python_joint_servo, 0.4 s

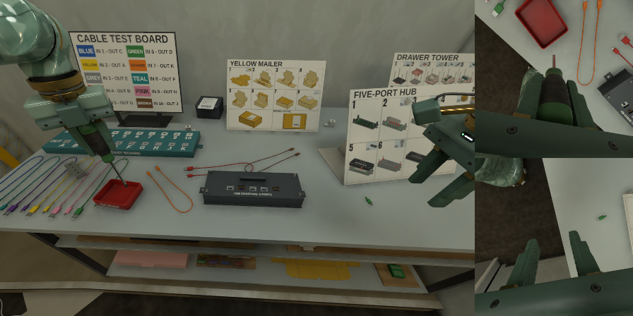R joints 124 71 -92 125 -118 129 -80, 377 -315 229, 0 0 -100, 100 -1 0, 39. L joints 137 58 -116 106 147 -112 113, 464 317 226, 0 1 -100, 55 -84 -1, 29. Torso joints 284. Base. Camera 172 3 475, 74 4 -68, 5 -100 0
right.servo_j([2.168, 1.242, -1.605, 2.179, -2.055, 2.259, -1.405])
right.gripper.move(0.039)
left.servo_j([2.397, 1.019, -2.026, 1.845, 2.557, -1.959, 1.971])
left.gripper.move(0.029)
torso.move(0.284)
base.move(0.000, 0.000, 0.000)

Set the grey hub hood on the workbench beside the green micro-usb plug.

right.servo_j([2.139, 1.205, -1.595, 2.173, -2.047, 2.229, -1.359])
left.servo_j([2.415, 1.041, -2.015, 1.874, 2.582, -1.992, 1.928])
left.gripper.move(0.019)
